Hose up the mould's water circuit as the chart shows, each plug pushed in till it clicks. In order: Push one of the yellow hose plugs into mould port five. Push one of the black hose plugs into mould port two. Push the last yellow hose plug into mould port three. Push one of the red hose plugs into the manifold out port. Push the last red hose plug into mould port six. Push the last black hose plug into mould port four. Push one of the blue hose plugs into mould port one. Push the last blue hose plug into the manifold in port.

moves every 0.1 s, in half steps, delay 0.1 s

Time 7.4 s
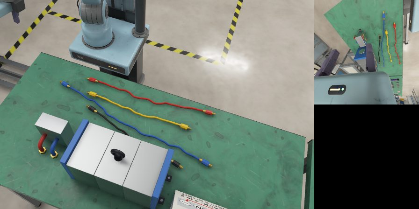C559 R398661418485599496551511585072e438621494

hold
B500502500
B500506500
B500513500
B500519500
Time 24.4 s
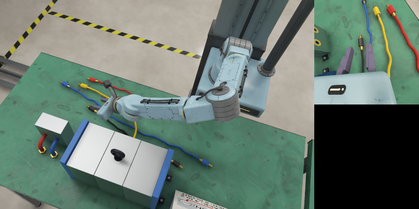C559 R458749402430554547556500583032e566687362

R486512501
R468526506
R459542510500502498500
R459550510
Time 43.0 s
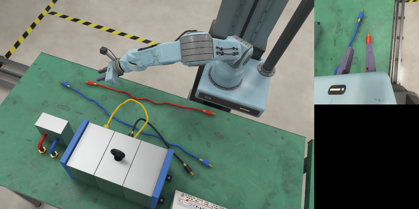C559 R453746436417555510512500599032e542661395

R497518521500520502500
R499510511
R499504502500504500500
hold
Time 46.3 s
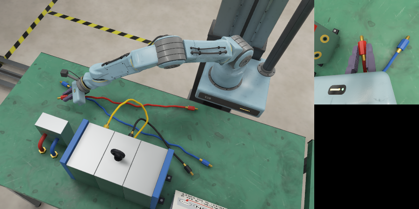C559 R416752408419555480476500597017e522676407

R471502460498454499500
R483502465498454499500
R493504473500454500500
R505506478500452500500
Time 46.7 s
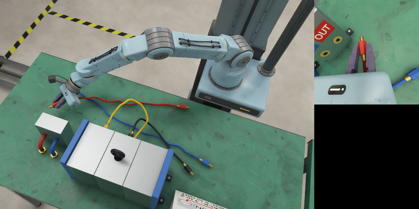C559 R409752398430555453444500583017e513681420

R512508481500452498500
R519508485498452499500
R523510484500454498500
R519508485500462498500
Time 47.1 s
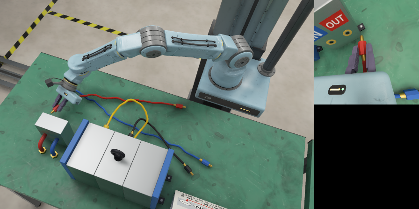C559 R411753394451555432419500558017e508688428

R515508486500470498500
R510506489498476500500
R506504490500484500500
R503502495500492500500
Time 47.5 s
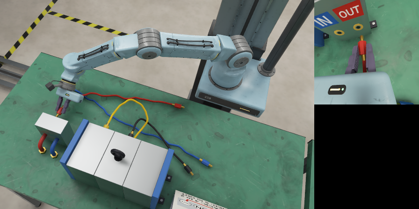C559 R414754391468555422407500538017e505695431

hold
hold
hold
R496500484
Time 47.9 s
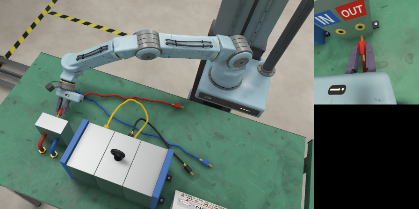C559 R414755390471555421406500534017e504697432

R493500471
R492502469
R492502477
R493500479
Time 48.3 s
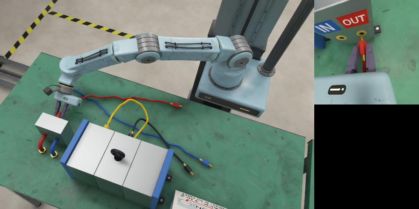C559 R413755385471555421406500534017e504700430

R493500479
R492500475
R491500473
R492500477
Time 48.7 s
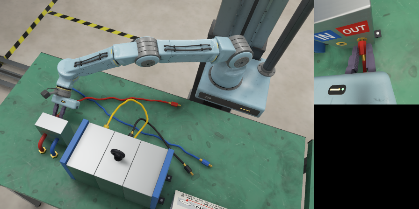C559 R411755382472555421406500534017e503704428

R496500483
R499500496
R501500506
R503500505
